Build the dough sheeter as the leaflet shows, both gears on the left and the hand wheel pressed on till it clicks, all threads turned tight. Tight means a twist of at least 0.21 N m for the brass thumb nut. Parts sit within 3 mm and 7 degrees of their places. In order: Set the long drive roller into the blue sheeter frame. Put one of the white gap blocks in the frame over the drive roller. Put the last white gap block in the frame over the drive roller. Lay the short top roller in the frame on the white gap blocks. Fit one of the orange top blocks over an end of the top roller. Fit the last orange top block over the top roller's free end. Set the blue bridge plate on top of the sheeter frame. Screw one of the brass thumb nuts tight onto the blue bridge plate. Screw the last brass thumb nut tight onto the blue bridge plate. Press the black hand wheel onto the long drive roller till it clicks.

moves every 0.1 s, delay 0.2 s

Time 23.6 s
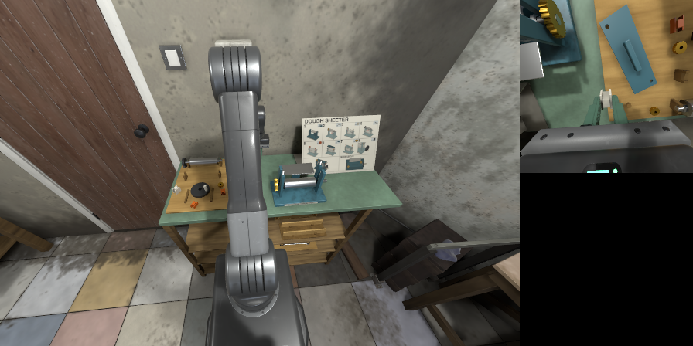C544 R494640421500600501400500493020e485525347 E495544

R526470467
R529471470
R532472473499499500500
R537477476
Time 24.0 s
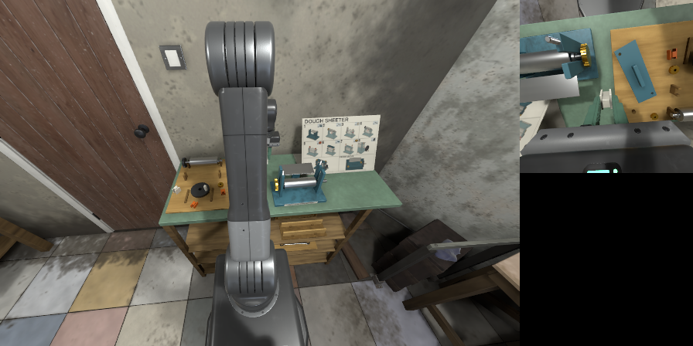C544 R506627406500600501400500493020e490517331 E495544

R543485480
R548492484500499500500
R549495488
R550495492
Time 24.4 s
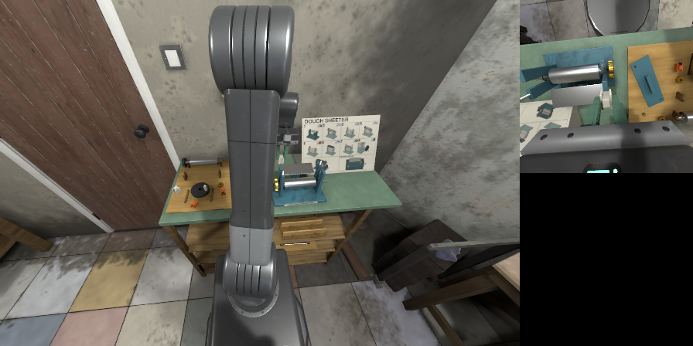C544 R524620398499600501400499491020e496514323 E495544

R550495494499499499500
R550495496
R548495498500499499500
R542497500
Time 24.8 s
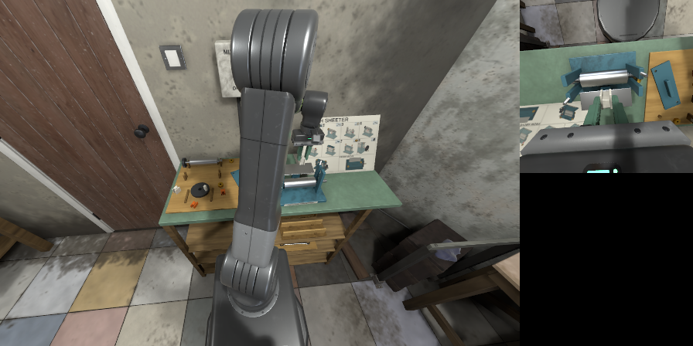C544 R546618395499600500401499490020e503515325 E495544

R535498501
R526498501
R517499501
R509499500
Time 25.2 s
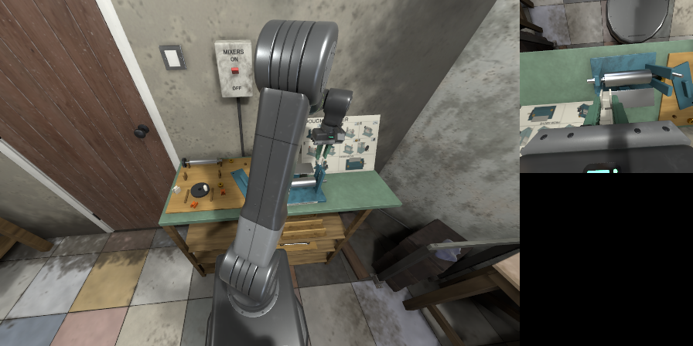C544 R562617395499600500401499489020e510518330 E495544

R503499499
R500499499
hold
hold
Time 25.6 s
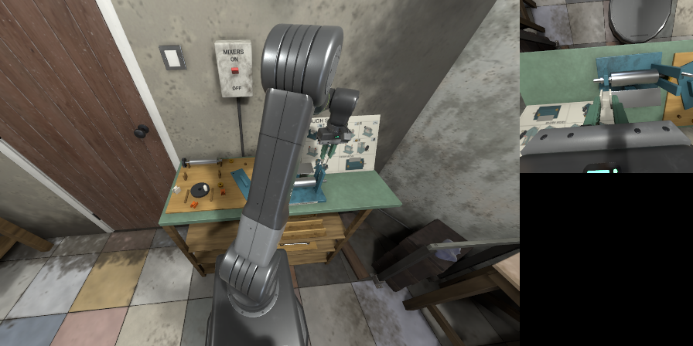C544 R565617396500600500401500489020e511519330 E495544

hold
hold
R498499499
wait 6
R499507499
R499514499501500499500
R499516499
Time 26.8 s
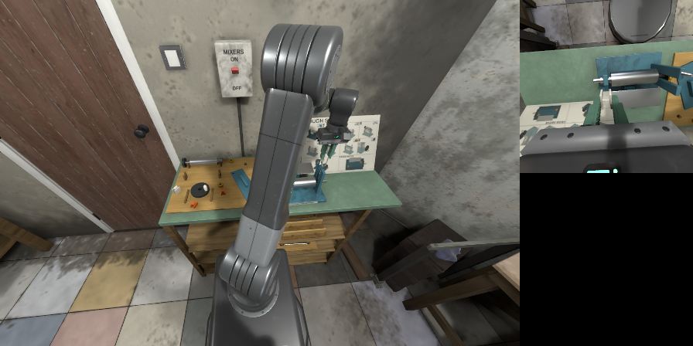C544 R564618396500600500401500489020e512519331 E495544

R498515498
R499513498501500500500
R499512499
R499514499
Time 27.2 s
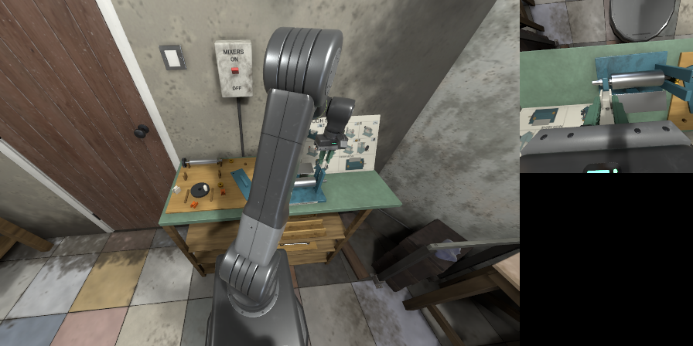C544 R564626395500600502401501489020e513520333 E495544

R499518499
R499524499
R499529499
R499526499
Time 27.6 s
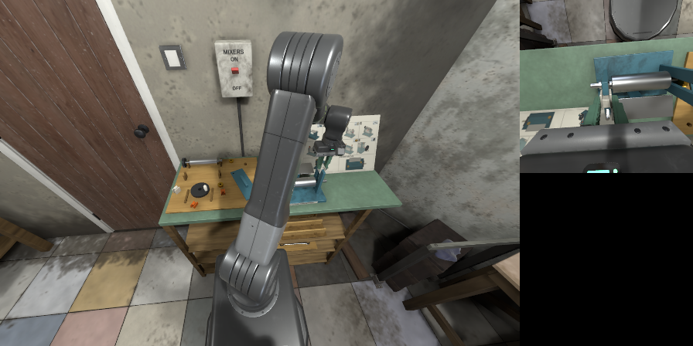C544 R564636395500600502401500489020e515522336 E495544

R499519499
R499513499
R499509499
R499505499
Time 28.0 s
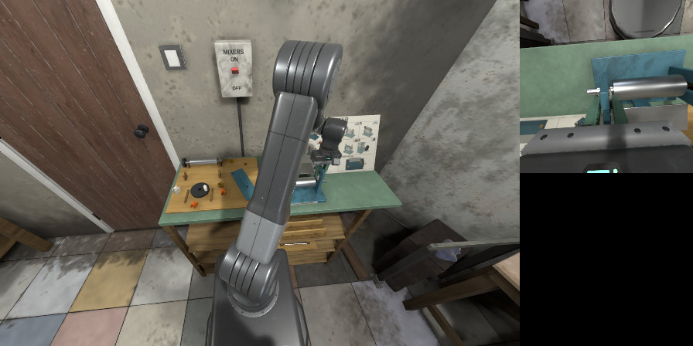C544 R564644395500600502401500489020e517525341 E495544

R499501499
hold
hold
R499499499500500500510
hold
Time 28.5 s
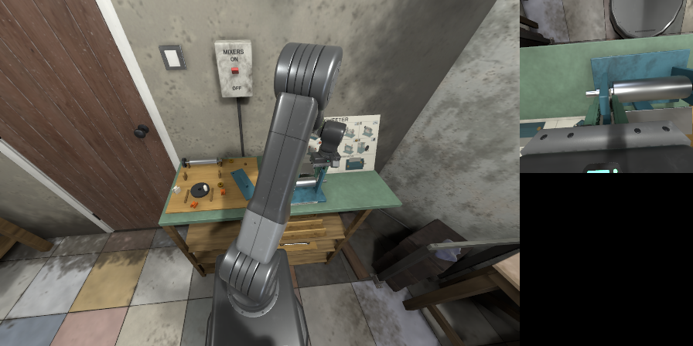C544 R564645395500600502401500489020e517526342 E495544

hold
hold
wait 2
R499495499
R499486499
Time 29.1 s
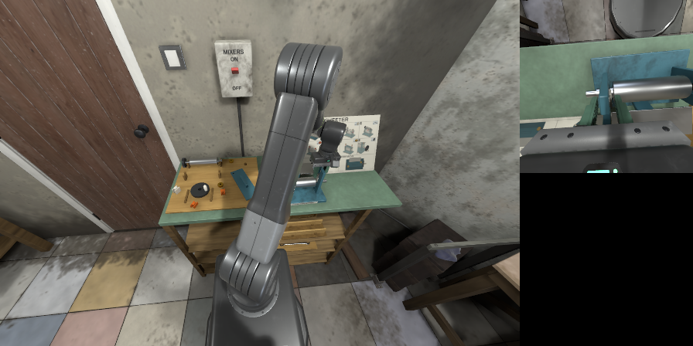C544 R564645395500600502401500489030e517526342 E495544

R499474499
R499462499
R495457499500498500500
R488458499500496500500
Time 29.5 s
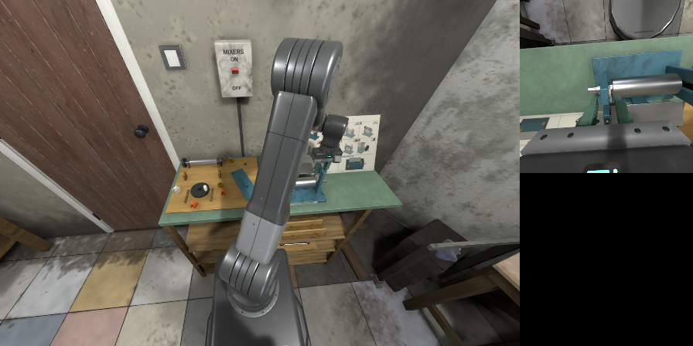C544 R564635395500600502401501489030e515522337 E495544

R478469499500491500500
R466485498500486500500
R460496498500483500500
R458498498500481500500
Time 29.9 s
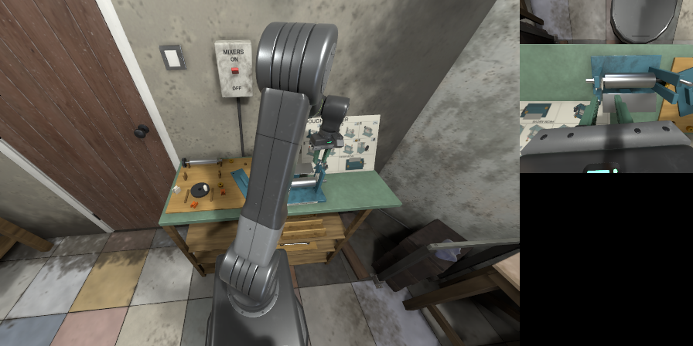C544 R555622395500600502403501476030e507517329 E495544

R458499498500481500500
R458499498500482500500
R458500499500483500500
R458499499500483500500
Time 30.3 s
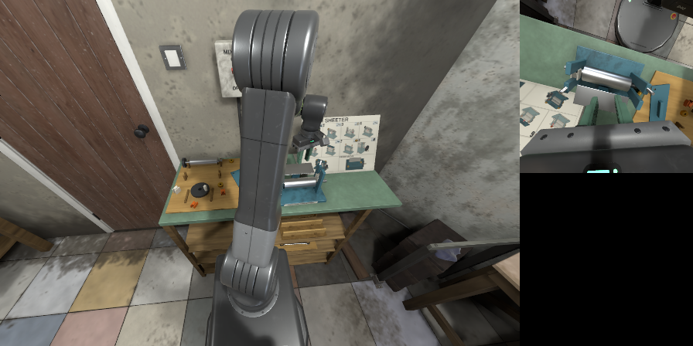C544 R537621395500600502414501450030e500514324 E495544

R459501498500483501500
R460503498500483501500
R459506498500483500500
R457508499500482500500
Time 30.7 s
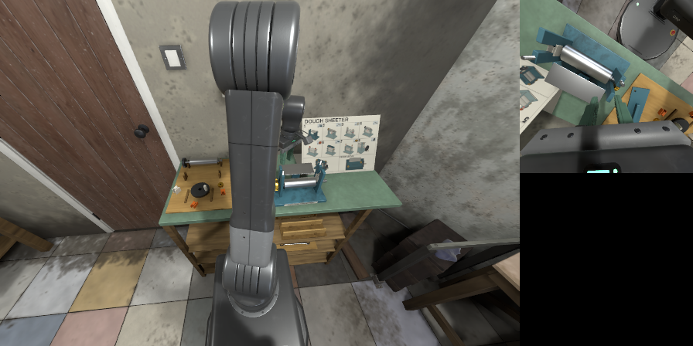C544 R516622394500600502432501427030e494513320 E495544

R457509498500482500508
R459509498500482501500
R459509498500482501500
R458509499500482500500
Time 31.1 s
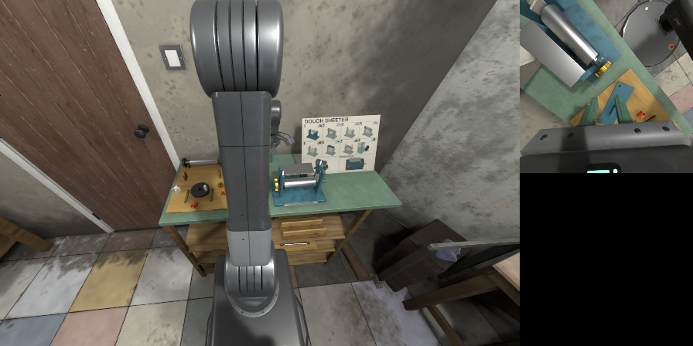C544 R500626394500600501452501412030e489513319 E495544

R458509499500481500500
R458510498500481501500
R457510498500482501500
R457509498500482500500
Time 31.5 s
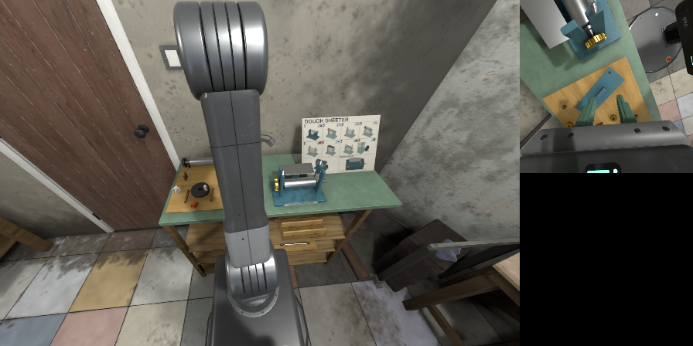C544 R482631393500600501479501402038e483514321 E495544

R458509499500482500500
R458510499500482501500
R457509499500481501500
R458509498500481500500
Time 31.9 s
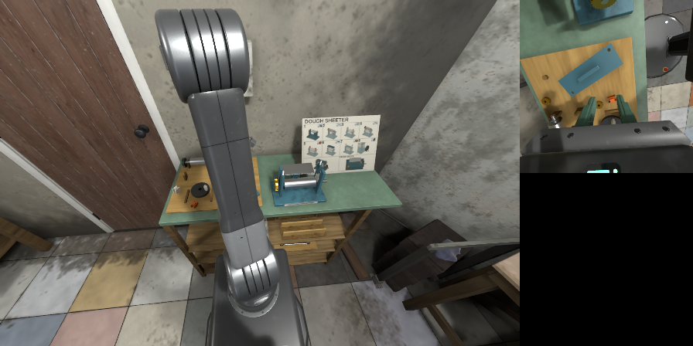C544 R463635393500600501507501400038e476515324 E495544

R458509498500482500500
R458510498500482501500
R458510498500482501500
R458509499500482501500
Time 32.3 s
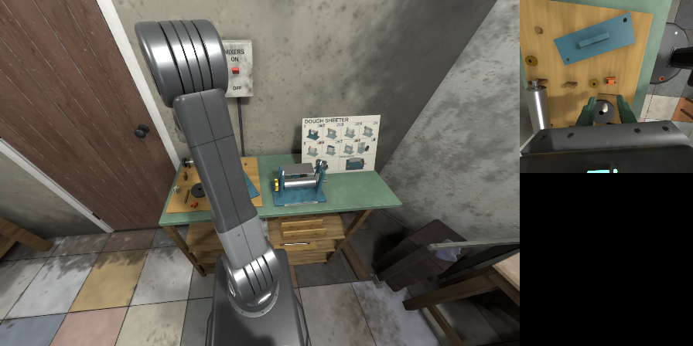C544 R441640392500600500538500407038e467518328 E495544

R458509499500481500500
R458509498500481500500
R458509498500482501500
R458509498500482501500
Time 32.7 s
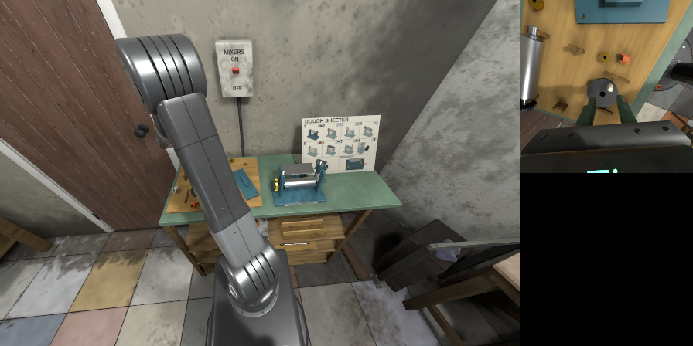C544 R425644392501600500560500420038e456523331 E495544

R459509498500482500500
R460509498500482500500
R464508499500484501500
R470506499500487501500
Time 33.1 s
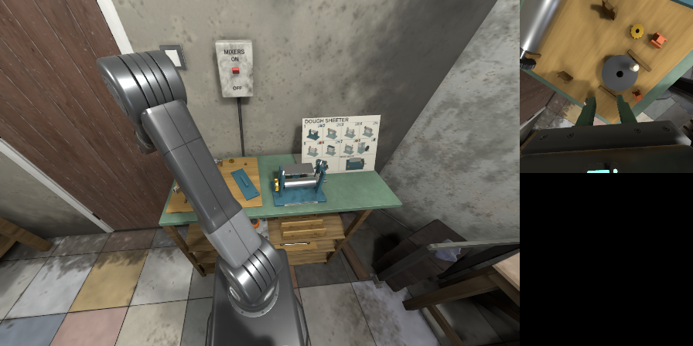C544 R406648391501600500580499440038e445529333 E495544

R477504499500490501500
R485503499500493501500
R492502499501496500500
R497500499501498500500
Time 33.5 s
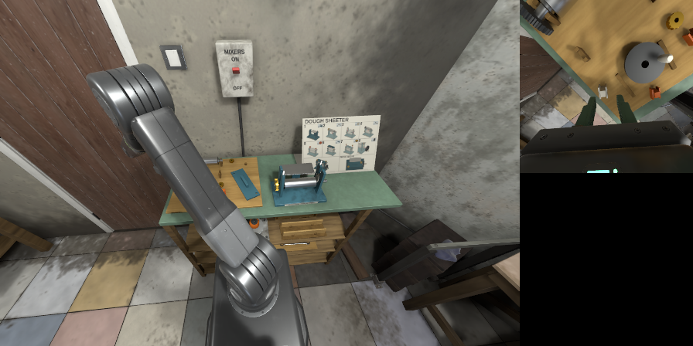C544 R395651391500600500588500453038e439533334 E495544

hold
hold
hold
hold
R502499499
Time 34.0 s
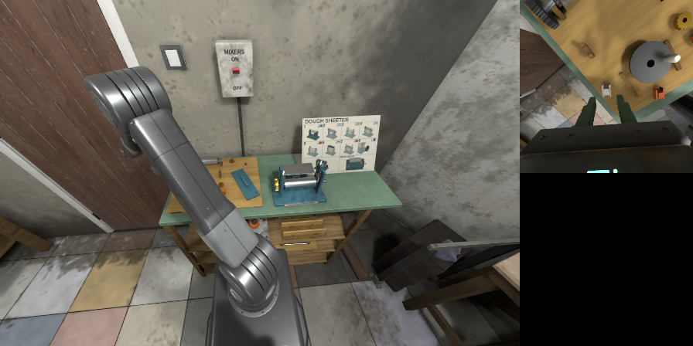C544 R394651391500600500589500455038e438533334 E495544

R504499499
hold
hold
hold
R501507500
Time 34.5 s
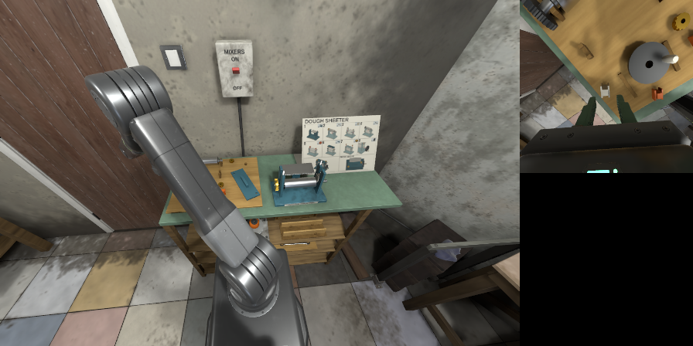C544 R395651391500600500589500455038e439533334 E495544

R501515500500501500500
R501521500
R501522500
R501519500
R501513499
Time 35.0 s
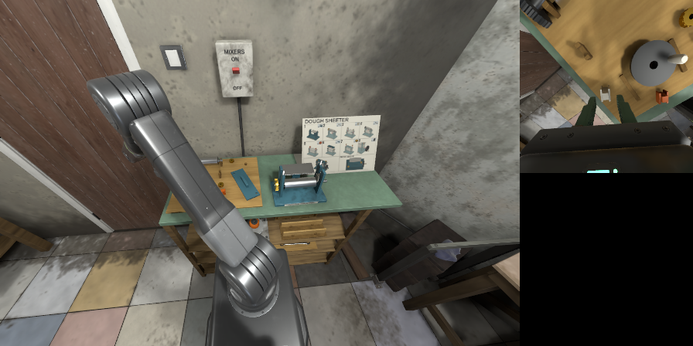C544 R395658392500600500589500454038e435537337 E495544

R501506499
R501501499
hold
hold
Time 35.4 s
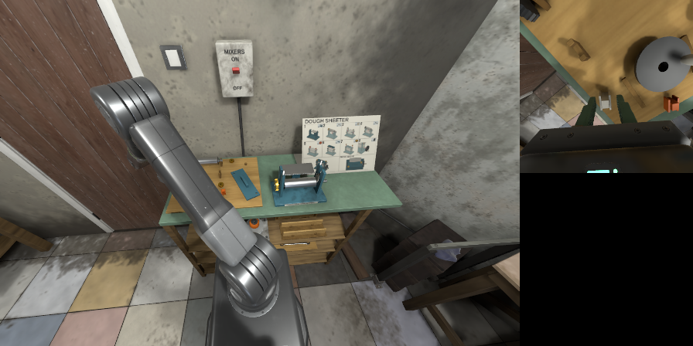C544 R395664392500600500589500454038e434539339 E495544

R501499499500501501462
hold
R501499499500500500500
hold
hold
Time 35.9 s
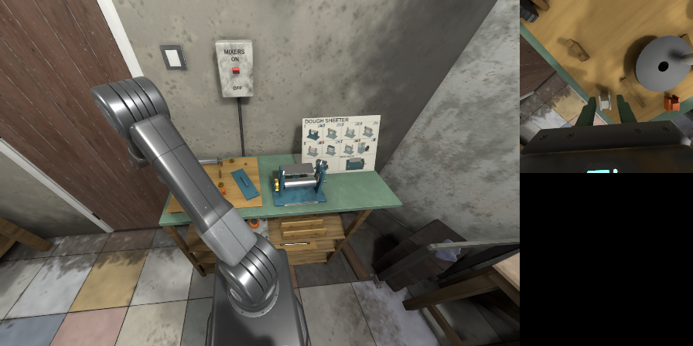C544 R395664392500600500589500454027e434539339 E495544

hold
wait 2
R501494500
R501486500
R505479499500502500500
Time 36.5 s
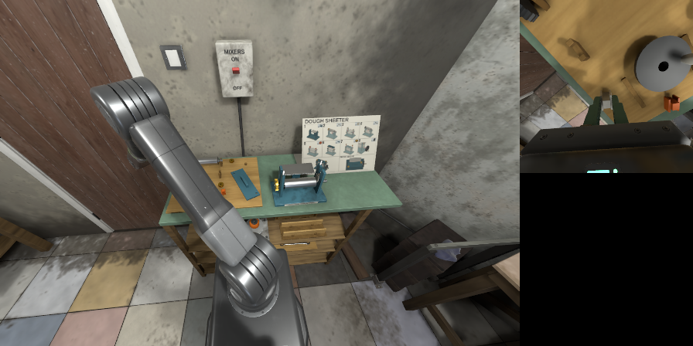C544 R395663392500600500589500454020e434539338 E495544

R512476499500506500500
R520475499500511500500
R526477499500515500500
R530479499500517500500
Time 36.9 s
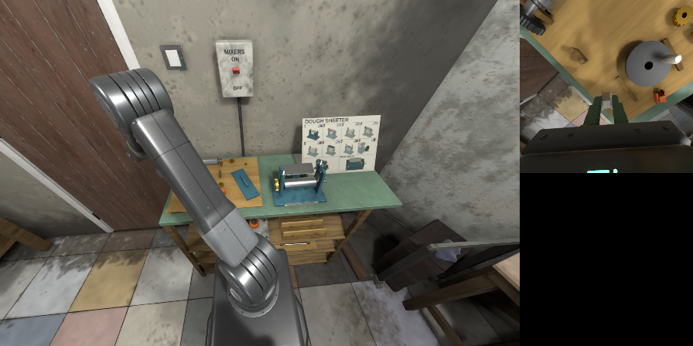C544 R400653392500600500584500446020e440533335 E495544

R532481499500518500500
R533484499500518500500
R533488498500517499500
R532490499499517499500
